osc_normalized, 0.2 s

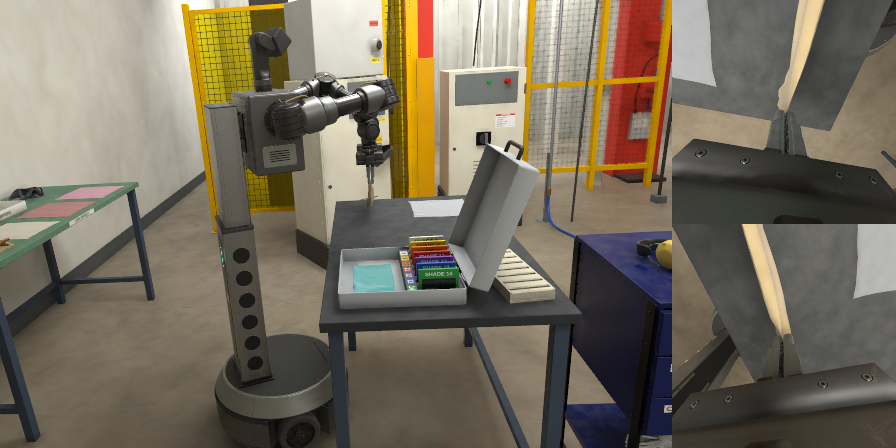R 470 46 167, 0 0 -100, 92 -40 0, 3. L 550 236 166, 0 0 -100, -92 39 0, 2. Base. Camera -343 -1876 662, 30 90 -31, 94 -34 -6

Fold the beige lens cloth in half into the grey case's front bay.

[0.038, -0.125, 0.069, -0.007, 0.007, 0.136, 0.92, -0.067, -0.085, 0.073, -0.007, -0.011, 0.133, 1.00, 0.000, 0.000, 0.000]
